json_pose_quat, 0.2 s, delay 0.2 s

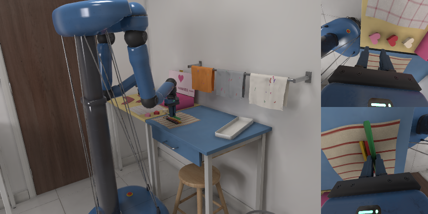R 416 9 850, 0 0 -100, -100 -2 0, 13. L 349 252 902, 9 -1 -100, 100 0 9, 33. Base. Camera -519 -1444 1431, 48 83 -29, 85 -52 -7
{"right": {"position": [0.416, 0.009, 0.850], "rotation": [0.001, 0.714, -0.700, -0.001], "gripper": 0.013}, "left": {"position": [0.349, 0.252, 0.902], "rotation": [0.032, 0.707, 0.706, 0.028], "gripper": 0.033}, "base": [0.000, 0.000, 0.000]}

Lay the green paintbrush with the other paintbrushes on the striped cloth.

{"right": {"position": [0.424, 0.034, 0.847], "rotation": [0.001, 0.711, -0.703, -0.001], "gripper": 0.009}}
